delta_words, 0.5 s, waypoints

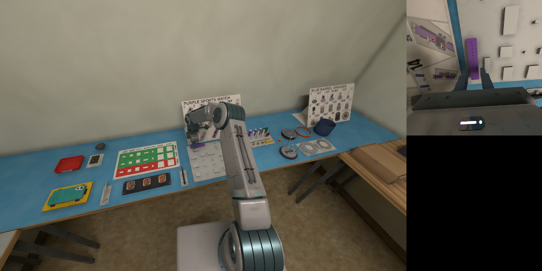R -62 738 671, 1 100 0, 24 0 -97, 28. Base. Camera 770, 0 70 72, 100 0 0

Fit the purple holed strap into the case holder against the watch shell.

R left 1 down 12 near 1 tipleft 1 B500500500
